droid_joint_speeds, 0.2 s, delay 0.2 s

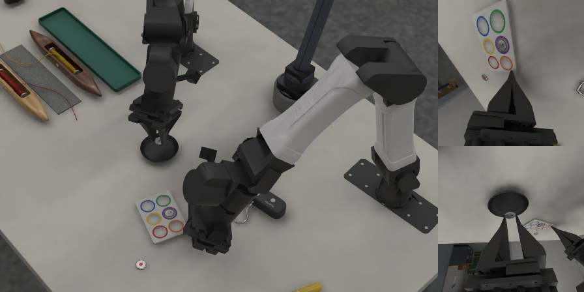R joints 41 -3 126 30 99 17, 306 -104 45, 43 17 -89, -37 93 0, 19. L joints 25 14 121 15 85 72, 407 76 17, 42 -29 -86, -60 63 -50, 0. Camera 931 627 1145, -48 -44 -76, -69 72 2

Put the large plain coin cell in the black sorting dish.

[0.00, 0.00, 0.03, -0.03, 0.00, 0.00, 0.77, 0.00, 0.00, 0.00, 0.00, 0.00, 0.00, 0.99]
